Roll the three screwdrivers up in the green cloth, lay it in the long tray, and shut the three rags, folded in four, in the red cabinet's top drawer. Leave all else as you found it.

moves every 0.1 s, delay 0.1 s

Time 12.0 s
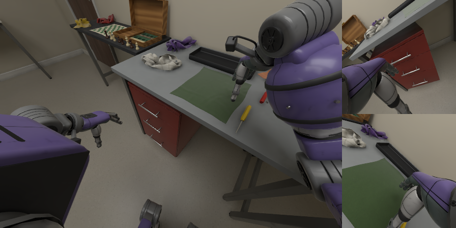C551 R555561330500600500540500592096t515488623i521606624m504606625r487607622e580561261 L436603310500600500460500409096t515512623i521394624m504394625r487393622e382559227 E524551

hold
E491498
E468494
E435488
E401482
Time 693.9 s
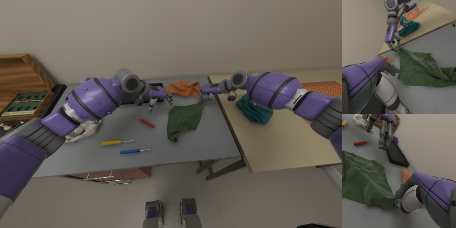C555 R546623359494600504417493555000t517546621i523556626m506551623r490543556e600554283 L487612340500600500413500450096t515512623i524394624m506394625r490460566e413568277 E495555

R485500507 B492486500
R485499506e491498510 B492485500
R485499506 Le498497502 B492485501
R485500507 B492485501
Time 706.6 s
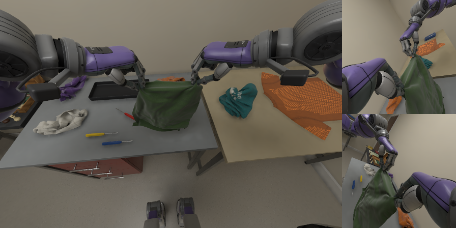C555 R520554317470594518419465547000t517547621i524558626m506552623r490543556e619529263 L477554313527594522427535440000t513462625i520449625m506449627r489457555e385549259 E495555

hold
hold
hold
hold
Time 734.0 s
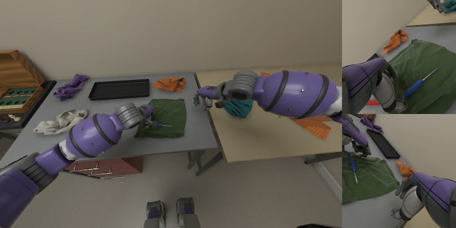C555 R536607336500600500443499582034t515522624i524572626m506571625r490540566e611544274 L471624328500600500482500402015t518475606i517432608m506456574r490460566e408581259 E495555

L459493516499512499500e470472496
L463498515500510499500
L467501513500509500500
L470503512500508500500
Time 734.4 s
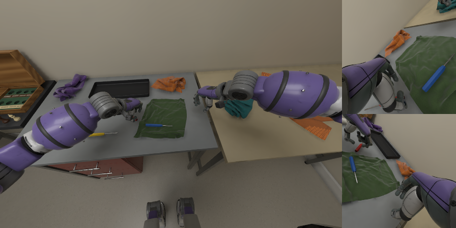C555 R536607336500600500443500582034t515522624i524572626m506571625r490540566e611543274 L455622334500600500466500406015t518475606i517432608m506456574r490460566e396570257 E495555

L471505512500507500500
L474507511500507500500
L478508509500508500500
L484508506500508500500
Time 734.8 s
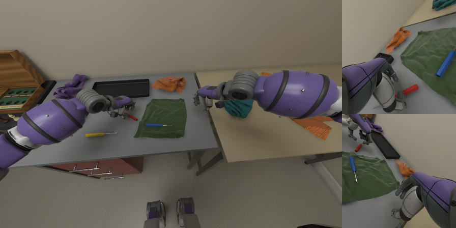C555 R536606336500600500443500582034t515522624i524572626m506571625r490540566e611543274 L443624339500600499456499410015t518475606i517432608m506456574r490460566e392565256 E495555

L490508504500507500500
L496510502
L499511500
L500511499
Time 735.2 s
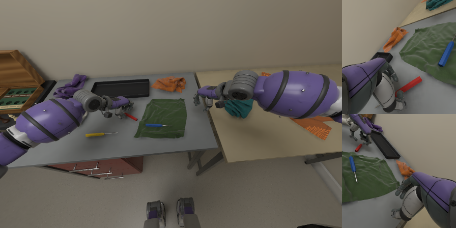C555 R536606336500600500443500582034t515522624i524572626m506571625r490540566e611543274 L440628341500600499449500414015t518475606i517432608m506456574r490460566e392564257 E495555

L500508500501500500500
hold
L500501500
hold
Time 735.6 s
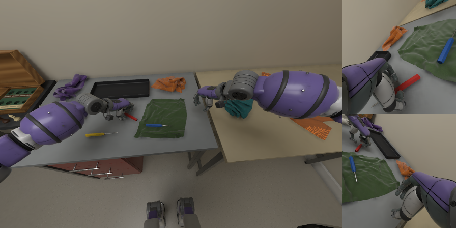C555 R536606336500600500443500582034t515522624i524572626m506571625r490540566e611543274 L439631341500600500449500414015t518475606i517432608m506456574r490460566e392566257 E495555

hold
L500502500
L500504500
L501507500
L500508500
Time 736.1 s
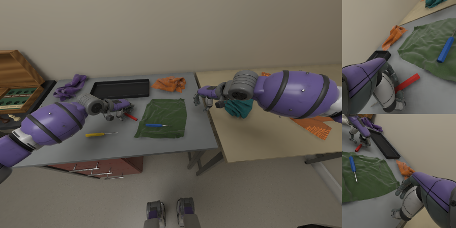C555 R536606336500600500443500582034t515522624i524572626m506571625r490540566e611543274 L439632341500600500449500414015t518475606i517432608m506456574r490460566e393566257 E495555

L500508500
L500508500
L500507500
L500504500
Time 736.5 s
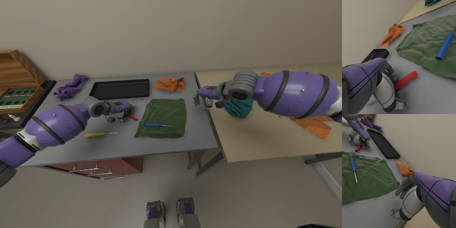C555 R536606336500600500443500582034t515522624i524572626m506571625r490540566e611543274 L440635341500600500449500414015t518475606i517432608m506456574r490460566e394568257 E495555

L500502500
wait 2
R500500500 Lt500495500i500504501
hold
Li500504500
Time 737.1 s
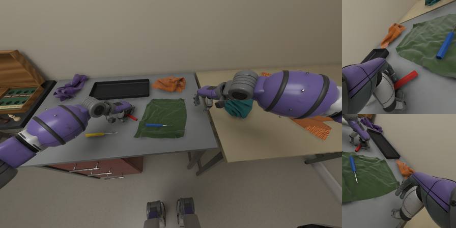C555 R536606336500600500443500582034t515522624i524572626m506571625r490540566e611543274 L440636341500600501449501414012t517472606i517434607m506456574r490460566e394568257 E495555

Lt500498500i500504500
Lt500498500i501504500
Li500504501
Lt500497500i500504501
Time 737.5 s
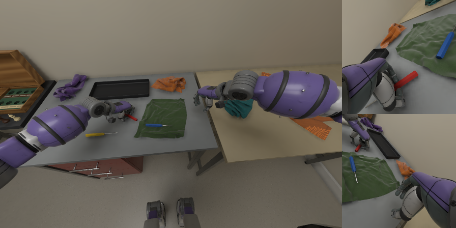C555 R536606336500600500443500582034t515522624i524572626m506571625r490540566e611543274 L440636341500600501449501414006t518469606i518439607m506456574r490460566e394568257 E495555

Lt500501500i499500500
Lt500498499i500502499m500500498r500500498
Lm500500497r500500497
Lt501496499i501504499m500500497r500500497
Lm500500497r500500497
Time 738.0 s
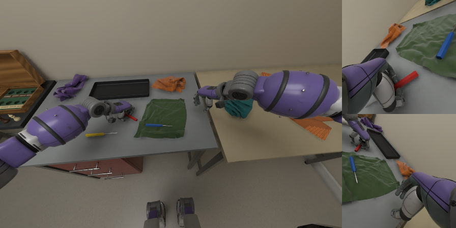C555 R536606336500600500443500582034t515522624i524572626m506571625r490540566e611543274 L440636341500600501449501414005t517468606i518439607m506456572r490460564e394568257 E495555

Lm500500497r500500497
Lm500500497r500500497
L500502499m500500497r500499497
L500500499t500497499i500504499m500500497
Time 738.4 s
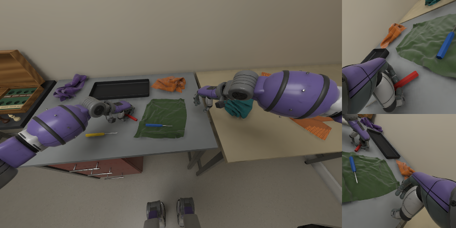C555 R536606336500600500443500582034t515522624i524572626m506571625r490540566e611543274 L440636341500600501449501414004t518468606i519440607m507456569r490460560e394568257 E495555

L500498499
L500494499m500499498r500499499
L500490500
L500488500
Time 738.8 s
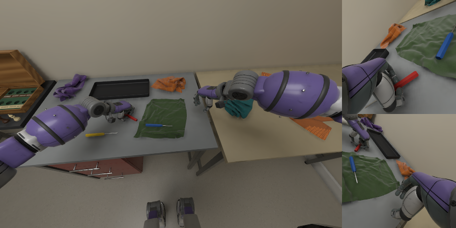C555 R536606336500600500443500582034t515522624i524572626m506571625r490540566e611543274 L440635341500600500449500414004t518468606i518440608m507456565r490459558e393568256 E495555

L501488500
L503488500499499500500
L508488499499496500500
L517488498500493500500
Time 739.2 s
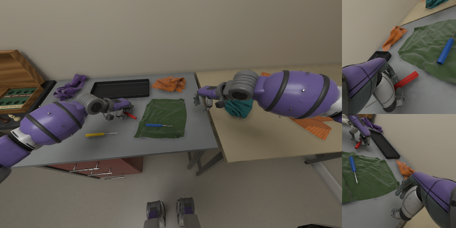C555 R536606336500600500443500582034t515522624i524572626m506571625r490540566e611543274 L440630341500600500449500414005t518468606i518440608m507455565r490458558e392566257 E495555

L527487496500492500500e505503504
L533488495500492500500
L536490495500492500500
L536495494500492500500
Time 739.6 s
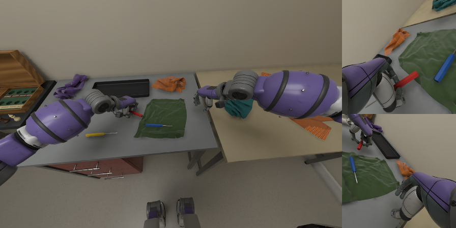C555 R536607336500600501443499582034t515522624i524572626m506571625r490540566e611543274 L450624339500600500459500409005t518468606i518440608m507455565r490458558e394568258 E495555

L535497493500492500500
L533499492500493500500
L535500492500493500500
L535500491500493500500
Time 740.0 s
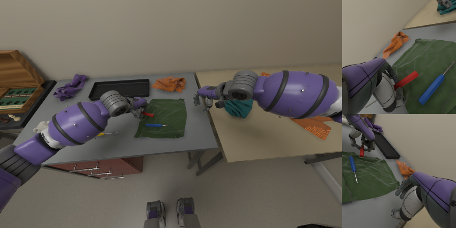C555 R536607336500600500443500582034t515522624i524572626m506571625r490540566e611543274 L465623336500600500470500405005t518468606i518440608m507455565r490458558e402574262 E495555

L536500490500493500500
L534500491500493500500e525513510
L532501491500493500500e525511509
L528500492500493501500
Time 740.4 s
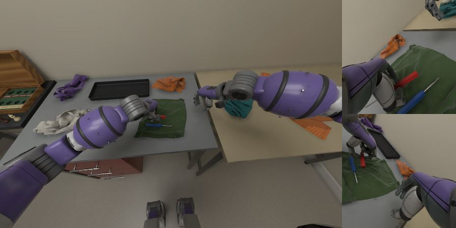C555 R536607336500600500443500582034t515522624i524572626m506571625r490540566e611543274 L480623332501600500480500402005t518468606i518440608m507455565r490458558e413581265 E495555

L525499492500493501500
L520501494500495500500
L517503495500496500500
L512506496
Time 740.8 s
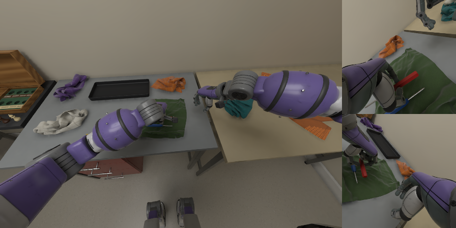C555 R536607336500600500443500582034t515522624i524572626m506571625r490540566e611543274 L490623329500600500490500401005t518468606i518440608m507455565r490458558e422585267 E495555

L510509497500498500500
L508510497
L505509498500499500500
L502506499500499500500
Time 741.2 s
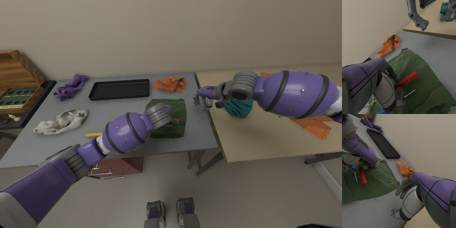C555 R536607336500600500443500582034t515522624i524572626m506571625r490540566e611543274 L495626328500600500493500400005t518468606i518440608m507455565r490458558e427587267 E495555

hold
hold
hold
L500502500
L500504501500499500500
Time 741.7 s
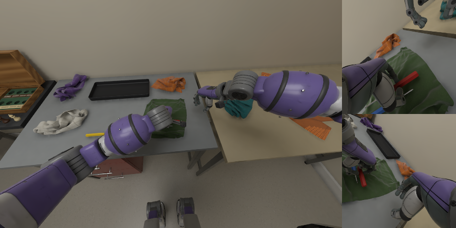C555 R536607336500600500443500582034t515522624i524572626m506571625r490540566e611543274 L495628327500600500494500400005t518468606i518440608m507455565r490458558e428588266 E495555

L499506501
L499507501500498500500
L499508501
L499507502500499500500
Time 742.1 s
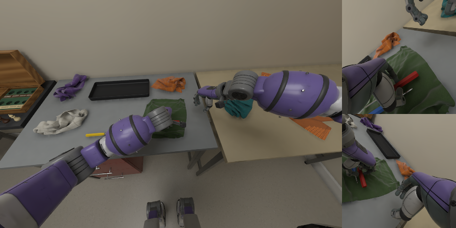C555 R536607336500600500443500582034t515522624i524572626m506571625r490540566e611543274 L495630328500600500496500400005t518468606i518440608m507455565r490458558e428589266 E495555

L499506501500499500500
L499504501
L500502500
hold
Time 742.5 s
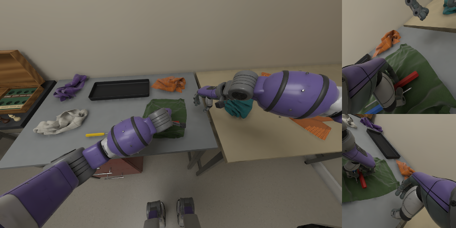C555 R536607336500600500443500582034t515522624i524572626m506571625r490540566e611543274 L495632328500600500497500400005t518468606i518440608m507455565r490458558e429589265 E495555

hold
Lt500498499i501502499
Lt499500500i500501500
Lt500501500i500499500
Lt500502501i499498500
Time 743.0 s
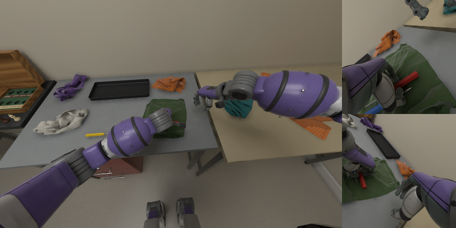C555 R536607336500600500443500582034t515522624i524572626m506571625r490540566e611543274 L495633328500600500497500400005t518468607i518440608m507455565r490458558e429589265 E495555

Lt501503500i500498500
Lt500504500i499496500m500500501r500500501
Lt499505500i499494499m500501505r500501505
Lt499503500i499495500m500501507r500501505
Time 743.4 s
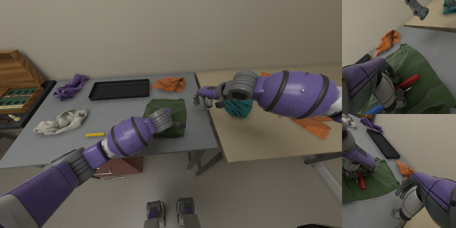C555 R536607336500600500443500582034t515522624i524572626m506571625r490540566e611543274 L495633328500600500497500400010t518471607i518437608m507455565r490458558e429589265 E495555

Lm500501506r500501505
Lt500500499i500499500m500500504r500501504
hold
Lm500500502
